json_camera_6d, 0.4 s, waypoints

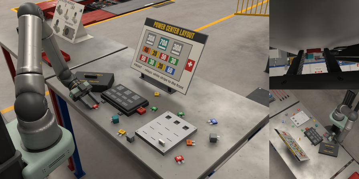R -203 75 1293, 71 67 -19, 61 -46 65, 41. Base. Camera 767, -5 -84 -54
{"arm": {"position": [-0.203, 0.075, 1.293], "rotation": [-0.347, 0.582, 0.735, 0.607, -0.458, 0.649], "gripper": 0.041}, "base": [0.000, 0.000, 0.000]}

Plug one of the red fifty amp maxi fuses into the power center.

{"arm": {"position": [-0.203, 0.076, 1.292], "rotation": [-0.358, 0.579, 0.732, 0.601, -0.457, 0.655], "gripper": 0.001}, "base": [0.000, 0.001, -0.001]}
